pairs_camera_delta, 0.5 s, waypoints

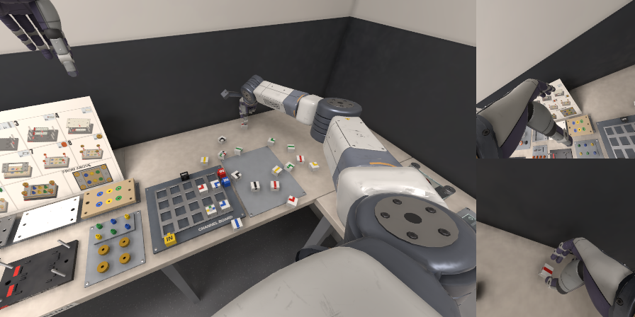R 29 -185 903, 0 70 72, -10 -71 70, 38, tips 15 20 124, 24 73 125, 7 73 126, -10 40 66, -21 39 60. L -325 -188 371, 0 70 71, 61 57 -56, 96, tips 15 12 123, 21 -106 124, 4 -106 125, -13 -107 122, -28 -104 102. Base. Camera 1429, 0 -70 -71

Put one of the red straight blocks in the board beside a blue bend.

R: position x=+0 y=+18 z=+18 rotation rx=+0.1 ry=+0.0 rz=+0.0 grip=-12 thumb thumb_x=+0 thumb_y=+6 thumb_z=+0 index index_x=+0 index_y=-5 index_z=+0 middle middle_x=+0 middle_y=-6 middle_z=-1 ring ring_x=+0 ring_y=+0 ring_z=+0 little little_x=+0 little_y=+0 little_z=-1 | L: position x=+0 y=+0 z=+0 | base forward=+0 left=+0 turn_left=+0.0
